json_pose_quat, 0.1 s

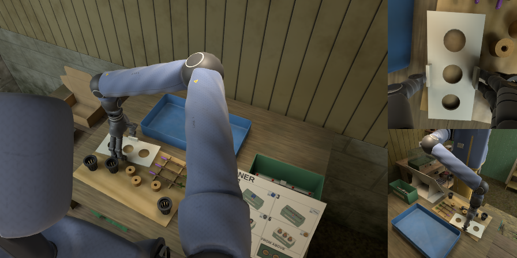R 735 234 45, 0 -5 -100, -99 16 -1, 109, tips 0 -66 177, 15 66 179, -15 66 179. Base. Camera -39 -230 1068, 67 13 -74, 18 -98 -1
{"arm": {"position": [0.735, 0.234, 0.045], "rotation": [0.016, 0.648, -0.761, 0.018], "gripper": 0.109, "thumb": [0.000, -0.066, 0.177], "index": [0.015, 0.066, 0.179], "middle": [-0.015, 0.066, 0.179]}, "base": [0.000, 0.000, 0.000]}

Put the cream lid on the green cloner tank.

{"arm": {"position": [0.738, 0.234, 0.053], "rotation": [0.017, 0.648, -0.761, 0.017], "gripper": 0.095, "thumb": [0.000, -0.040, 0.176], "index": [0.015, 0.044, 0.179], "middle": [-0.015, 0.044, 0.179]}}
